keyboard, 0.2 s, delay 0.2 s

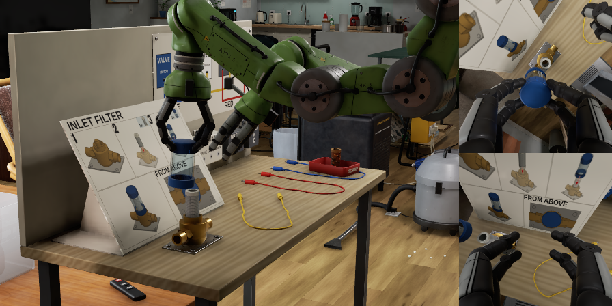R -9 328 1572, -57 81 14, 25 1 97, 50, tips 18 -33 147, 18 33 147, -18 32 146, -18 -33 146. L -91 287 1409, -7 100 1, 99 7 14, 31, tips 18 24 145, 18 -23 145, -18 -23 145, -18 23 145. Base. Camera 511, 0 21 98, 100 0 0

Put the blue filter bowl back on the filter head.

R> d22 r5 w35 e4 L> d3 f21 w7 q5 x15 ring 0 -1 -1
